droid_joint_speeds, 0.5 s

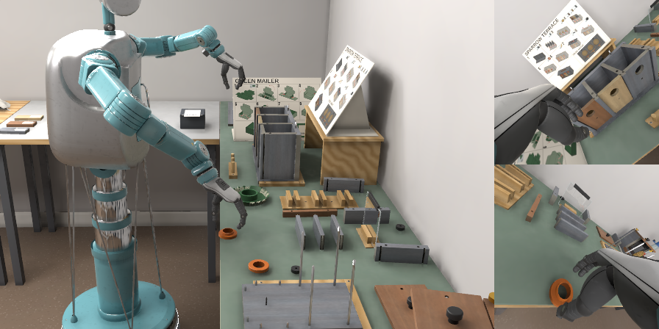R joints 81 67 -118 110 23 -58 107, 434 -394 50, 0 0 -100, 87 -50 0, 69, tips 15 4 125, 24 89 126, 7 89 125. L joints 69 70 -53 125 61 -81 50, 459 308 302, 0 0 -100, -100 0 0, 22, tips 15 -28 125, 21 -65 126, 4 -65 126. Torso joints 382. Base. Camera 420 -1833 788, 4 93 -36, 100 -4 2

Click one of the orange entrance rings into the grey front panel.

[-0.11, -0.13, -0.06, -0.18, -0.12, 0.10, 0.17, 0.28, 0.000, 0.000, 0.000, 0.000, 0.000, 0.000, 0.000, 0.000, 0.000, 0.00, 0.00, 0.00, 0.00, 0.00, 0.00, 0.00, 0.77, 0.000, 0.000, 0.000, 0.000, 0.000, 0.000, 0.000, 0.000, 0.000, 0.001, 0.000, 0.000, 0.000]
